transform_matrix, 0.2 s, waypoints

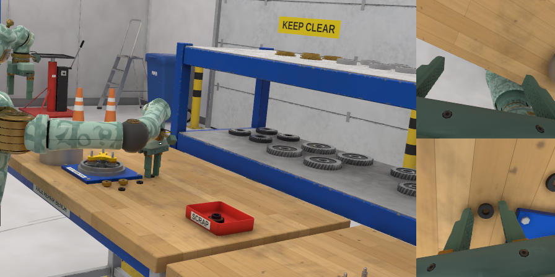R 626 -268 14, 0 1 -100, -99 -16 0, 36. L 510 337 198, 0 1 -100, 0 -100 -1, 110. Base. Camera -782 -1636 537, 76 62 -19, 64 -76 9
right matrix: 0.160 -0.987 -0.002 0.626 -0.987 -0.160 0.007 -0.268 -0.007 0.001 -1.000 0.014; gripper: 0.036
left matrix: 1.000 0.000 -0.004 0.510 0.000 -1.000 0.006 0.337 -0.004 -0.006 -1.000 0.198; gripper: 0.110
base: 0.000 0.000 0.000

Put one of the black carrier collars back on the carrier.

right matrix: 0.150 -0.989 -0.002 0.626 -0.989 -0.150 0.007 -0.268 -0.007 0.001 -1.000 0.014; gripper: 0.000
left matrix: 1.000 0.001 0.000 0.511 0.001 -1.000 0.000 0.338 0.000 0.000 -1.000 0.198
base: 0.000 0.000 0.001
